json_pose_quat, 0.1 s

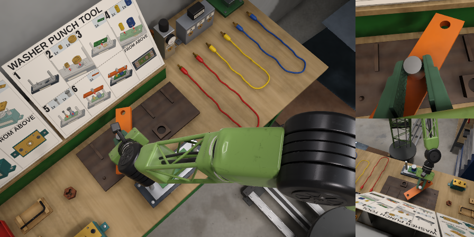R 1120 67 111, 56 -37 -74, -36 -91 19, 25. Camera 817 308 1118, 15 -34 -93, -92 -39 0
{"arm": {"position": [1.120, 0.067, 0.111], "rotation": [0.153, 0.921, -0.140, 0.330], "gripper": 0.025}}

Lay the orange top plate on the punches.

{"arm": {"position": [1.110, 0.068, 0.121], "rotation": [0.127, 0.934, -0.067, 0.326], "gripper": 0.000}}
